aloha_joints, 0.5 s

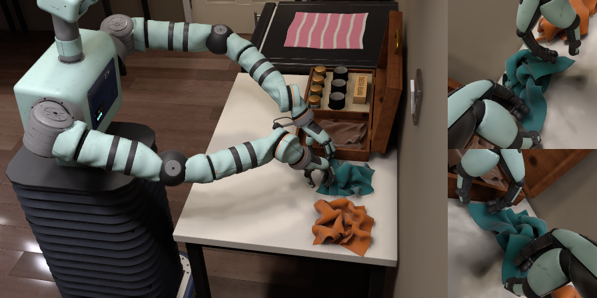R joints 71 7 -30 39 49 -61 25, 689 -8 31, 4 2 -100, 91 41 4, 19, tips 13 23 105, 18 55 106, 3 55 106. L joints 85 34 -92 58 83 -38 45, 682 105 30, 3 -1 -100, -94 35 -4, 26, tips 12 -21 104, 18 -59 105, 4 -59 105. Torso joints 242. Base. Camera 773 -1150 1087, -23 75 -62, 97 21 -10
[1.491, 0.599, -1.602, 1.007, 1.453, -0.669, 0.783, 0.32, 0.012, -0.021, 0.104, 0.018, -0.059, 0.105, 0.004, -0.059, 0.105, 1.234, 0.126, -0.532, 0.688, 0.858, -1.073, 0.441, 0.24, 0.013, 0.023, 0.105, 0.018, 0.055, 0.106, 0.003, 0.055, 0.106, 0.242, 0.000, 0.000, 0.000]

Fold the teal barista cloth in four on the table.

[1.467, 0.573, -1.600, 0.969, 1.439, -0.645, 0.766, 0.32, 0.012, -0.021, 0.104, 0.018, -0.059, 0.105, 0.004, -0.059, 0.105, 1.332, 0.057, -0.526, 0.414, 0.879, -0.906, 0.292, 0.24, 0.013, 0.023, 0.105, 0.018, 0.055, 0.106, 0.003, 0.055, 0.106, 0.242, 0.000, 0.000, 0.000]
